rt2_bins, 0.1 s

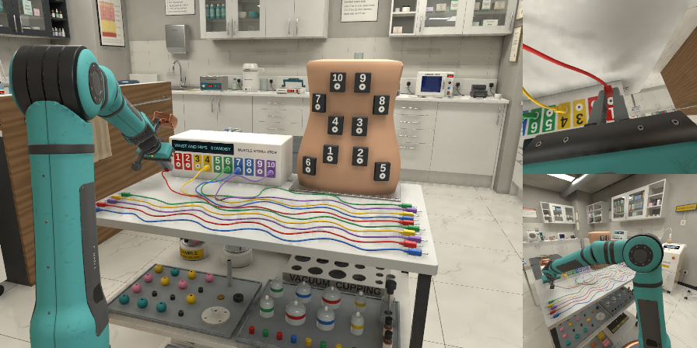R 835 -72 57, 65 -28 -71, 39 92 0, 12. Camera -531 -265 411, 96 -10 -27, -10 -100 0

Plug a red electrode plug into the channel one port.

0 130 126 129 127 127 127 255
